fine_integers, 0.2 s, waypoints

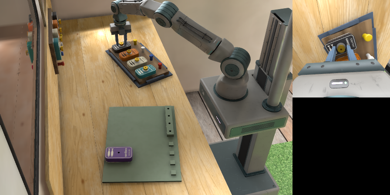R 502 -529 68, 0 0 -100, -100 0 0, 34. Base. Camera 767 1180 1174, -17 -73 -66, -97 24 -1
50168,-52874,6782,-22210,22189,2,3449,0,0,0

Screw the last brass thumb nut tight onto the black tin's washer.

50192,-52886,6742,-22120,22262,12,2501,-3,0,-3
